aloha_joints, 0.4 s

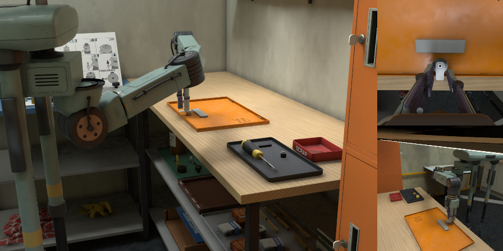R joints -27 106 -91 65 -76 96 -100, 536 549 48, 0 0 -100, 21 -98 0, 30. Torso joints 491. Base. Camera 407 -1175 482, 8 95 -29, 100 -9 -2
[-0.477, 1.847, -1.582, 1.127, -1.318, 1.677, -1.740, 0.25, 0.491, 0.000, 0.000, 0.000]

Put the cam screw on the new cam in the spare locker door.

[-0.413, 1.891, -1.544, 1.162, -1.287, 1.718, -1.750, 0.25, 0.491, 0.000, 0.000, 0.000]
